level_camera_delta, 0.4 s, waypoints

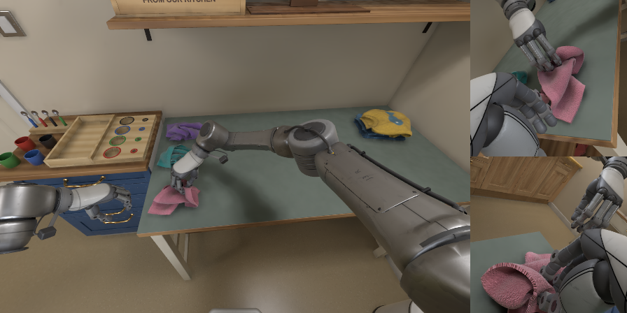R -180 607 423, -14 99 -6, -82 -15 -55, 0, tips 19 49 131, 29 66 136, 6 64 135, -12 60 131. L -375 578 309, 7 100 7, -71 10 -69, 41, tips 14 -22 134, 25 -79 136, 6 -79 136, -11 -80 132. Base. Head 0 46. Camera 1441, 0 72 69, 100 0 0

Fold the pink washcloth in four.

R512475514506510503500t503526485i493477490m500489495r500499500 L500500500500500500499t500500500i500500500m500500500r500500500 B500500500
